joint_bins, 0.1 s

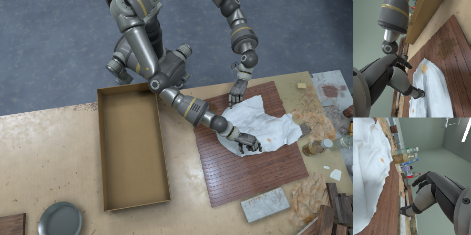R joints 69 28 -42 45 55 -16 -46, 866 -320 96, 66 -30 -69, 70 58 41, 42, tips 13 2 104, 13 77 105, 5 37 62, -9 34 56, -18 33 50. L joints 74 4 -63 61 82 -44 -68, 691 -161 98, 44 -28 -85, 14 96 -24, 43, tips 13 -1 105, 13 -77 105, 5 -37 63, -9 -34 55, -18 -33 50. Torso joints 236. Camera 705 -681 1123, -18 27 -95, 81 58 1

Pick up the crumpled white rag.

129 127 124 127 122 118 128 134 128 128 128 128 128 128 128 128 128 128 128 128 128 128 128 126 125 127 122 130 129 108 137 128 128 128 128 128 128 128 128 128 128 128 128 128 128 128 128
